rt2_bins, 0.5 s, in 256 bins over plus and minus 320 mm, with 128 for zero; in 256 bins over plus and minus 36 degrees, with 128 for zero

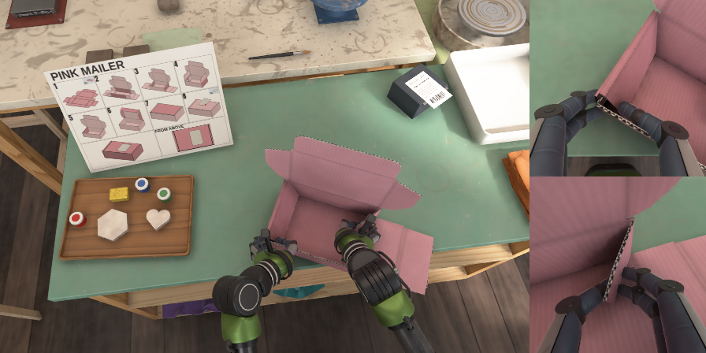R 599 -93 884, 54 -42 -73, -62 -78 0, 0, tips 0 -7 145, 12 12 146, -12 5 144. L 584 133 906, 65 -11 -75, -3 -99 12, 19, tips 0 9 141, 12 -29 147, -12 -26 144. Base. Camera 318 165 1828, 44 -3 -90, -12 -99 -3

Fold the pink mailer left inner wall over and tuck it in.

0 128 128 128 128 128 128 255 128 128 128 128 128 128 128 128 128 128 131 129 132 152 144 254 128 131 130 128 126 129 128 126 129 128 128 128
